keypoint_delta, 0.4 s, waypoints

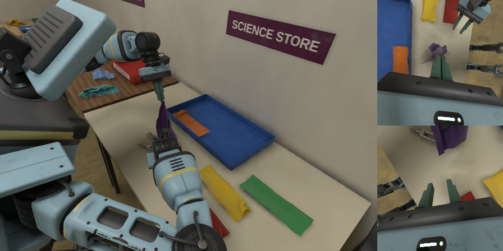R -86 623 551, -14 86 49, 96 0 28, 32. L -100 429 729, 22 91 -36, -86 0 -51, 2. Base. Camera 714, 1 62 79, 100 -2 0

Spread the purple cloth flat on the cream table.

R506502483492481528501480528 L495479508512490486505490481 B500500500
